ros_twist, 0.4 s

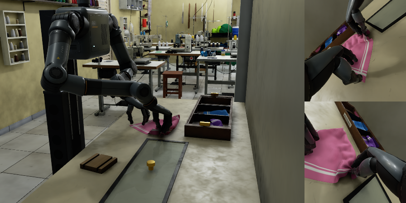R 495 -177 33, 0 0 -100, 78 63 0, 0, tips 17 42 124, 24 56 124, 6 54 125, -13 49 121. L 349 -82 25, 1 1 -100, -100 -7 -1, 45, tips 17 -16 123, 26 -78 125, 6 -77 124, -15 -78 121. Base. Camera 792 -1398 501, -26 93 -26, 96 26 -1

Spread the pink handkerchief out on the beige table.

right_twist: {linear: {x: 0.000, y: 0.000, z: 0.000}, angular: {x: 0.00, y: 0.00, z: 0.00}}
right_gripper: {position: 0.000}
right_thumb: {thumb_x: 0.000, thumb_y: 0.000, thumb_z: 0.000}
right_index: {index_x: 0.000, index_y: 0.000, index_z: 0.000}
right_middle: {middle_x: 0.000, middle_y: 0.000, middle_z: 0.000}
right_ring: {ring_x: 0.000, ring_y: 0.000, ring_z: 0.000}
left_twist: {linear: {x: 0.000, y: -0.001, z: -0.016}, angular: {x: -0.01, y: 0.01, z: 0.00}}
left_gripper: {position: 0.045}
left_thumb: {thumb_x: 0.000, thumb_y: 0.000, thumb_z: 0.000}
left_index: {index_x: 0.000, index_y: 0.000, index_z: 0.000}
left_middle: {middle_x: 0.000, middle_y: 0.000, middle_z: 0.000}
left_ring: {ring_x: 0.000, ring_y: 0.000, ring_z: 0.000}
cmd_vel: {linear: {x: 0.000, y: 0.000}, angular: {z: 0.000}}
